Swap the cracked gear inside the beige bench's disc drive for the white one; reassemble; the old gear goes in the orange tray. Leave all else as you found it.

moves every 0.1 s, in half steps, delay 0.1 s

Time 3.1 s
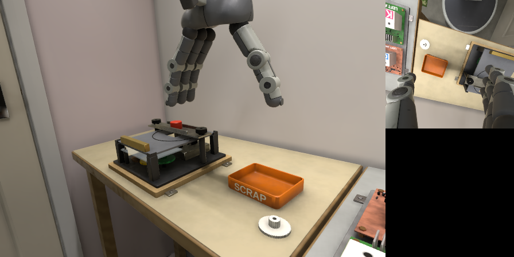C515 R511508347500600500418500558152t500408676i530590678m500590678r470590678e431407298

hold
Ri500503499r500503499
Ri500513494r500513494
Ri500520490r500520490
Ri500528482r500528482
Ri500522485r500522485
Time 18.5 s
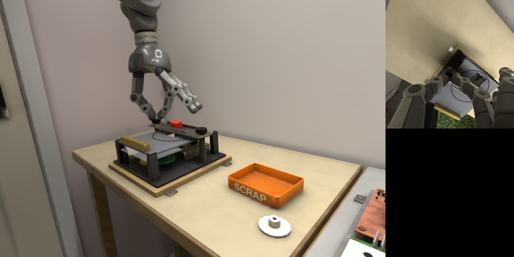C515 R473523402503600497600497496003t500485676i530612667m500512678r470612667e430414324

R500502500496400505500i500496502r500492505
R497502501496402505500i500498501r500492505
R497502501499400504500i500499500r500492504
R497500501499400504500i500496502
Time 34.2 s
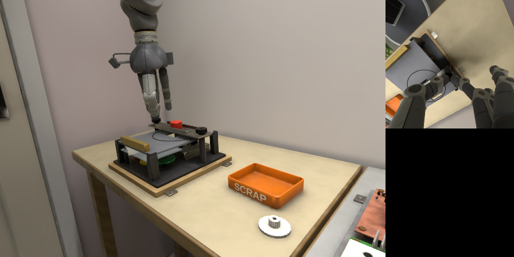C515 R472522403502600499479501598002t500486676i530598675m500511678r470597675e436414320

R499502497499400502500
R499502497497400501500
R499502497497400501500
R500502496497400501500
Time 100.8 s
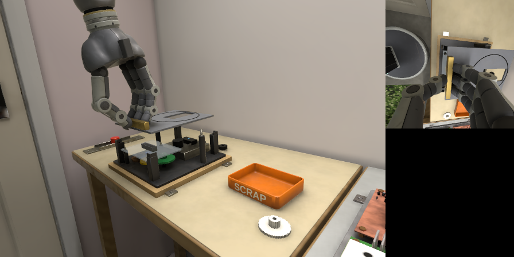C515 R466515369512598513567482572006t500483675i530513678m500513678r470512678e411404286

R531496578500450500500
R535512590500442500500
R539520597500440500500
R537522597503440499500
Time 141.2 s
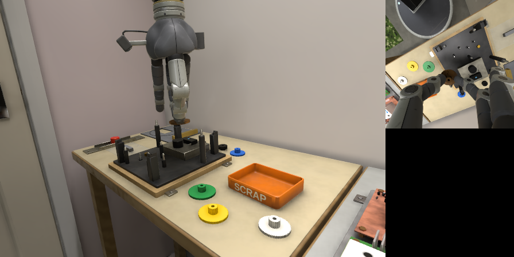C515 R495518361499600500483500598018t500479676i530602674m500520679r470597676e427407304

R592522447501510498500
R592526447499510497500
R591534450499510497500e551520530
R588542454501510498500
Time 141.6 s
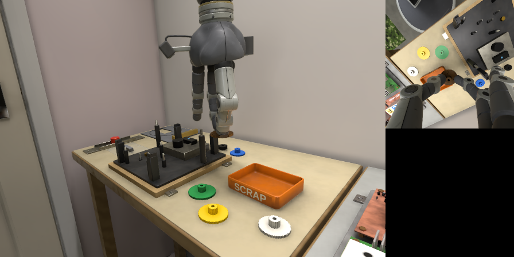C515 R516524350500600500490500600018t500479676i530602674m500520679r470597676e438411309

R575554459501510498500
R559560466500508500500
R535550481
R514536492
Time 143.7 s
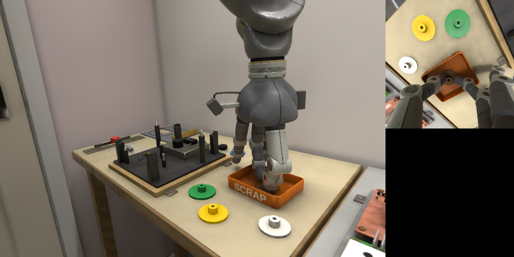C515 R530546342500600501496499600018t500479676i530602674m500520679r470597676e453420316

Rt500496499i500516489m500501498r500517490
Rt500494500i500519485m500505500r500522485
Rt500494500
Rt500494501r500511491
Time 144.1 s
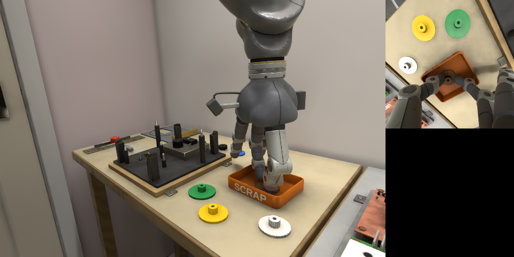C515 R530546342500600500496500600025t500475676i530618663m500523678r470619662e453420316

Rt500495500i500508493m500502500
Ri500503497
R500492500i500505496
R500478500r500501499
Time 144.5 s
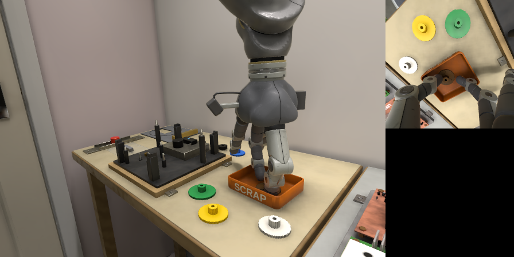C515 R530546342500600500496500600031t500471676i530622659m500525678r470624658e453420316

R500466496500516500500t500501500
R500458489500542500500t500502500
R497460486500568500500
R496470482500590500500t500502500
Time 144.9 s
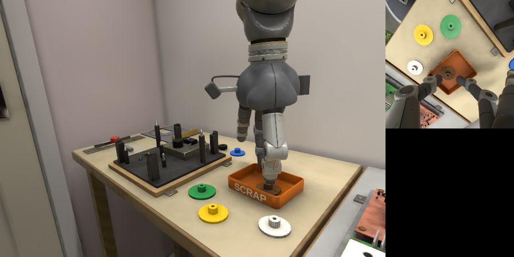C515 R529537340500600501526499597030t500472676i530625657m500525678r470625657e448417314

R496480477499600502500
R496486477499602502500
R496490477500604500500
R495490479500604500500e481500516
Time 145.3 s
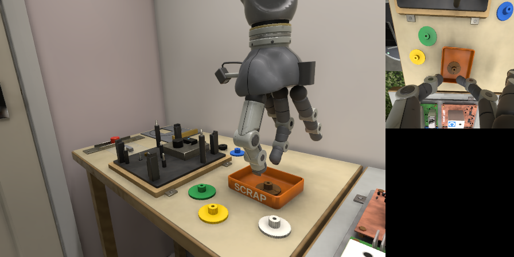C515 R528534335500600500587500549029t500473676i530625657m500525678r470625657e444416316

R495490479500602500500
R495492479499602502500
R496492477499602502500
R498494478500602500500
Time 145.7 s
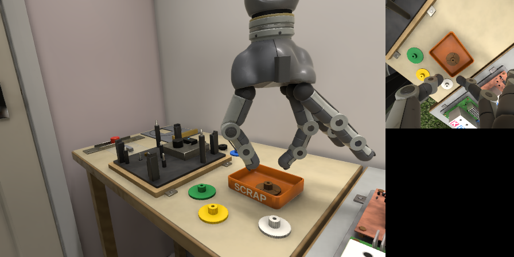C515 R527532330500600500596500472029t500473676i530625657m500525678r470625657e441416319

R496494477500602500500
R496494477500604500500
R496496477500604500500e488510532
R496498477499602502500
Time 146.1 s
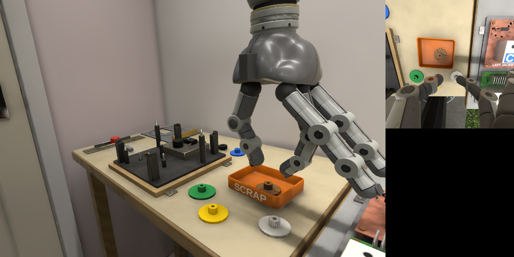C515 R526531325500600501546500411029t500473676i530625657m500525678r470625657e438417324

R495500479499602502500
R498502478498602499500
R496504477498602499500
R495510479500602500500
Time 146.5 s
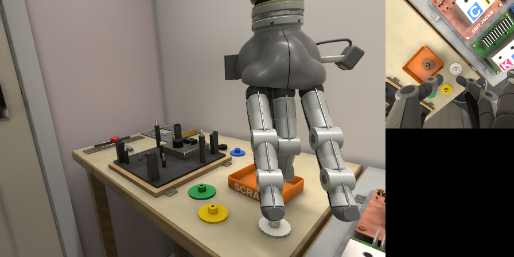C515 R525531320500600500469500405029t500473676i530625657m500525678r470625657e436421333

R496520477500600500500
R498530478499600502500
R497536484499580502500
R500536489500544500500
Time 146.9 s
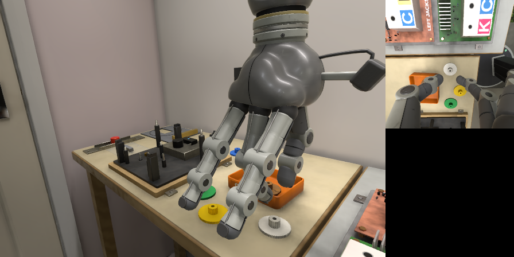C515 R525537315500600500414500450029t500473676i530625657m500525678r470625657e439430345

R498526495500516500500
R499512497
hold
hold
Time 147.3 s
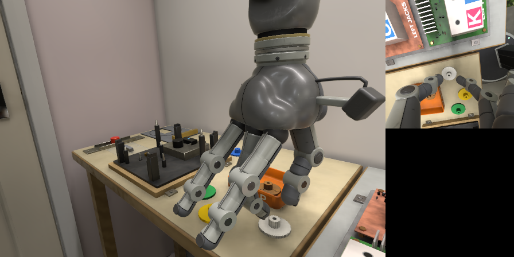C515 R524540315500600500410500456029t500473676i530625657m500525678r470625657e440433347

R497508501
R497518501
R500524500
R500524500
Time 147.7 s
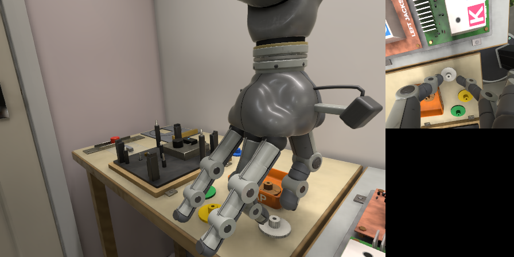C515 R524544315500600500410500456029t500473676i530625657m500525678r470625657e441434348

R500520500
R500516500
hold
R500502500
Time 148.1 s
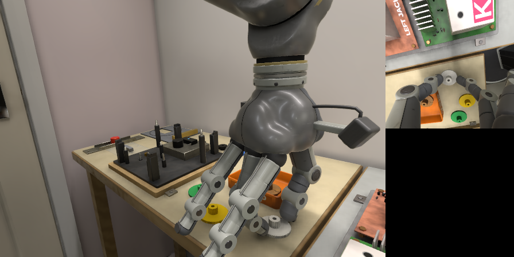C515 R524547315500600500410500456029t500473676i530625657m500525678r470625657e442435349

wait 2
Rt500504500m500495500
hold
Rt500504500m500495500
Rt500504500m500495500
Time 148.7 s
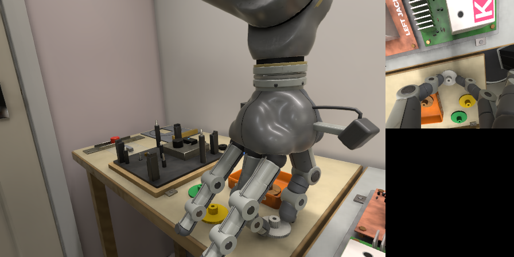C515 R524547315500600500410500456023t500476676i530625657m500522678r470625657e442435349

Rt500504500m500495500
Rt500504500m500495500
Rt500502499i500499500m500496498r500499501
Rt500506498i500496503m500490496r500495505
Rt500509496i500493506m500484493r500493506
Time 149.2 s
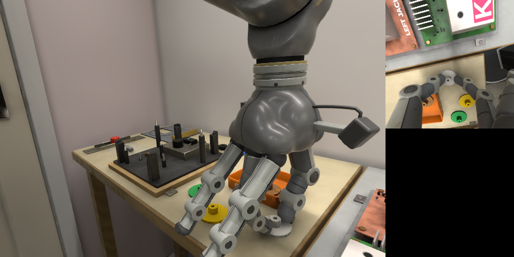C515 R524547315500600500410500456019t500477676i530624658m500519679r470624657e442435349

Rt500510496i500492506m500483493r500493506
R500498500i500492506r500492506
R500494500i500492506r500492506
R497484503500492500500i500492505r500492506
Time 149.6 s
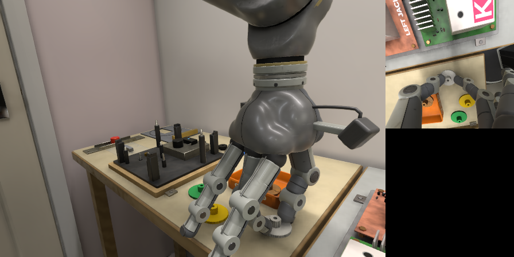C515 R524547315500600500410500456019t500477676i530615664m500519678r470616665e442435349

R490470511500478500500i500492505r500492505
R476462525501452498500i500492505r500492505
R459462540500420500500i500492505r500494504
R452466550500400500500i500492505r500493504
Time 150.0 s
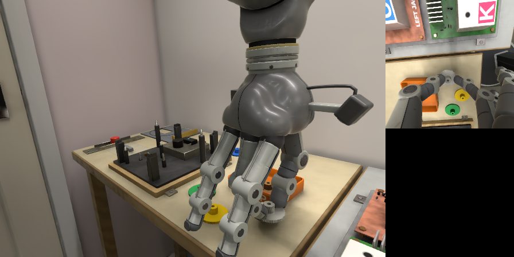C515 R520540319500600500426501433019t500477676i530606670m500519678r470606671e433426342

R451472552500396500500i500491504r500495503
R450474550500396500500i500493503r500498501
R451474552499396502500i500495502r500498501
R451476552499396502500
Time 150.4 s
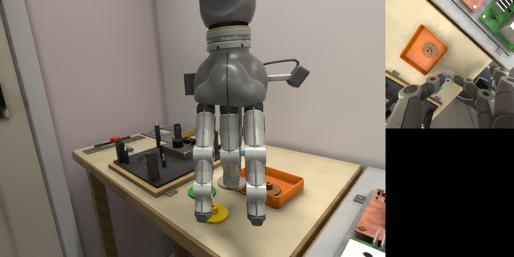C515 R509534330501600500498500400019t500477676i530596675m500519678r470601674e423414327

R451476552500396500500
R450476550500398500500
R452476550499398502500
R451476552499396502500
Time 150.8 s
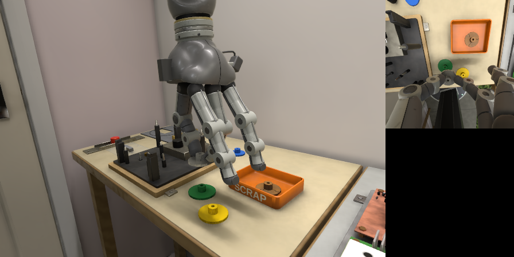C515 R498529342501600500571499430019t500477676i530595676m500519678r470600674e418408312

R451474552499396502500
R450474550499396502500
R451476552499396502500
R451476552501396503500
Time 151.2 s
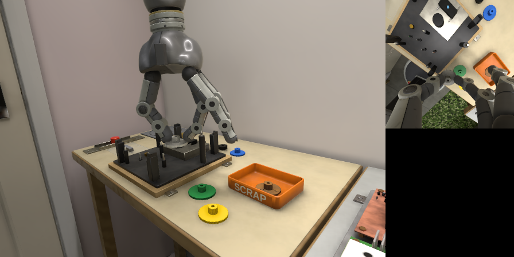C515 R488523353501600499600499503019t500477676i530595676m500519678r470600674e416406303

R451476552501396503500
R452476550500396500500
R450476550500396500500
R450480550499398502500
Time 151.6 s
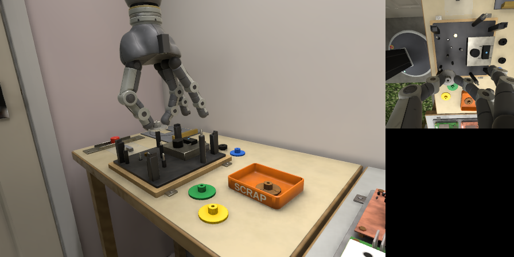C515 R477517365501600500566500575019t500477676i530595676m500519678r470600674e415405300

R452490550499398502500
R454512549500404500500
R461538543500416500500
R471564532501436503500e491510552
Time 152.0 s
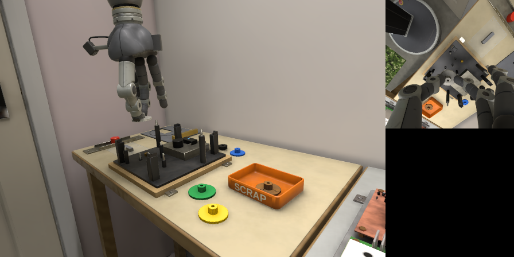C515 R466518376501600500497500600019t500477676i530595676m500519678r470600674e414406305

R482584519501460503500
R490580509500480500500
R499556502503492499500
R501532498
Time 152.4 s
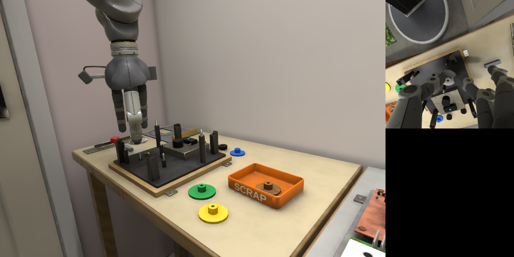C515 R462534380500600499469501595019t500477676i530595676m500519678r470600674e413409316

hold
hold
hold
hold
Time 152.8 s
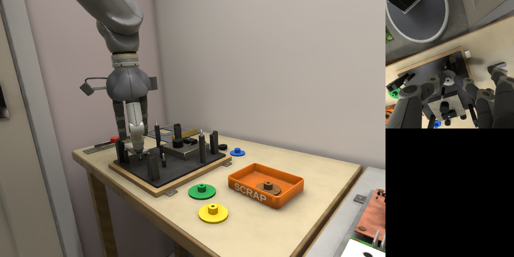C515 R462537380500600500469500595019t500477676i530595676m500519678r470600674e413409317

R500506500
R499512502
R499516502
R500518500
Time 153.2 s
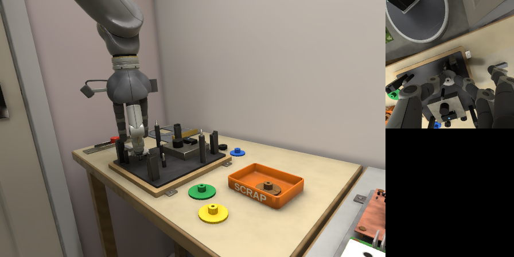C515 R462539380500600500469500595019t500477676i530595676m500519678r470600674e414409319

R498516499
R500514500
R500508500
hold
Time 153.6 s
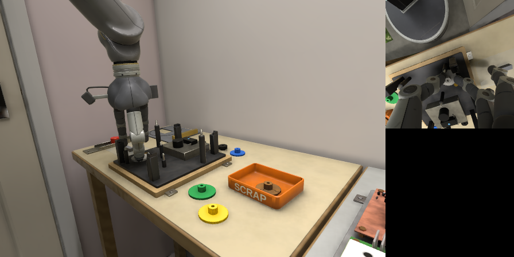C515 R462542380500600500469500595019t500477676i530595676m500519678r470600674e414410320

hold
Rt500509497i500503499m500485494r500501499
Rt500505498i500513493m500492497r500511493
Rt500499500i500521488m500501499r500520487
Rt500498500i500526483m500504500r500521485
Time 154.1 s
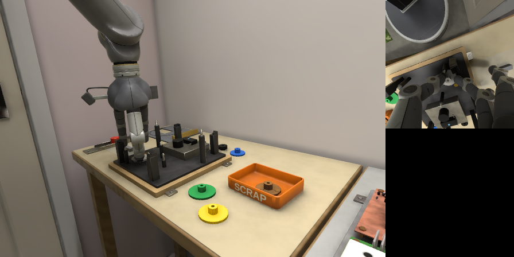C515 R462542380500600500469500595019t500477676i530602673m500519678r470605671e414410320

Rt500497500r500514489
Rr500506494
R500494500t500499500r500503497
R500482500r500503497
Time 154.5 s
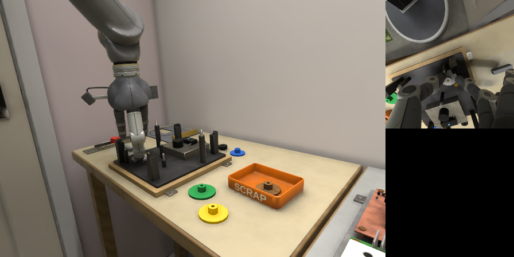C515 R462542380500600500469500595025t500475676i530624658m500523678r470618662e414410320

R504464501500504500500i500501499r500503497
R510446502498510499500r500503497
R528440504498528499500r500505496
R556444506499554502500
